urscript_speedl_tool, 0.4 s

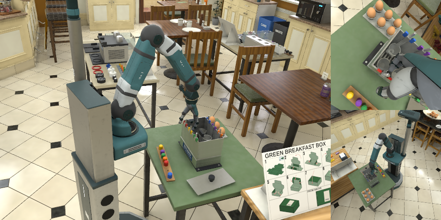R 136 844 1310, -55 82 -14, 79 57 22, 50, tips 15 34 125, 23 78 96, 4 120 123. Base. Camera 1033, 2 51 86, 100 -5 0

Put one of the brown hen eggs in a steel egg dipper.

speedl(in_tool([0.001, -0.067, -0.095, 0.00, 0.00, 0.00]), a=5)
rq_move(122)
set_thumb([0.000, 0.000, 0.000])
set_index([0.000, 0.000, 0.000])
set_middle([0.000, 0.000, 0.000])
set_base([0.000, 0.000, 0.000])
